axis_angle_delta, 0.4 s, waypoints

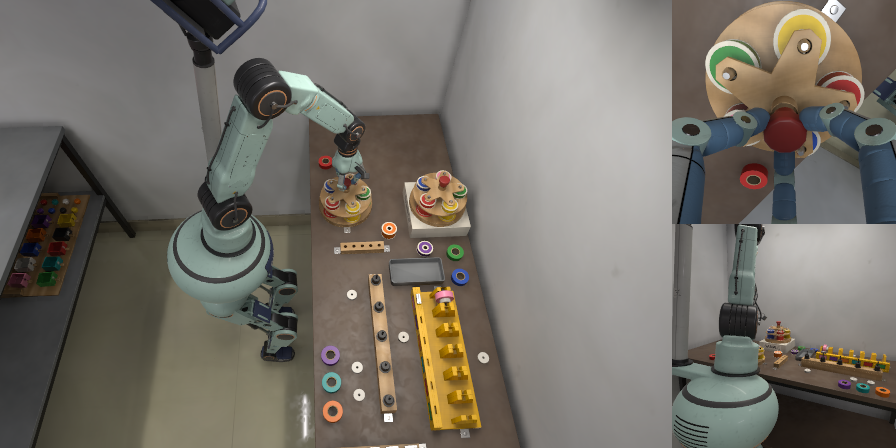R 325 182 135, 0 -1 -100, -100 -8 0, 27, tips 0 -21 145, 19 11 145, -18 11 145. Base. Camera 243 -727 1290, 3 54 -84, 100 -5 0

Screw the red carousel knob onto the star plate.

position: 0.1 0.0 -0.3; rotation: 0.65 -0.76 0.04 0.1; gripper: 1.2; thumb: 0.0 1.4 -0.6; index: -1.8 -1.1 -0.9; middle: 1.8 -1.1 -0.9
base: 0.0 0.0 0.0
